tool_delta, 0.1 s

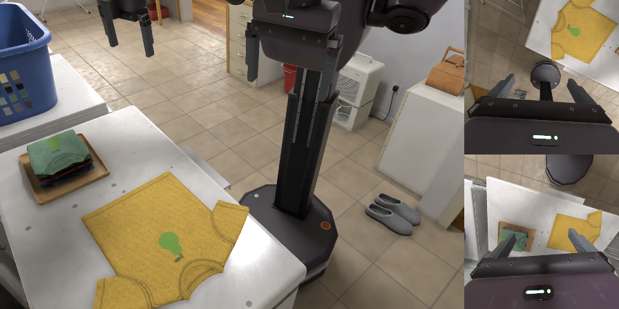R -249 308 758, 0 100 0, 86 0 -51, 110. L 87 241 451, 0 100 0, -86 0 51, 110. Base. Camera 665, 0 66 75, 100 0 0

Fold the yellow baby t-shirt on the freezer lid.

R501498500500500500500 L499502498500500500500 B538478483
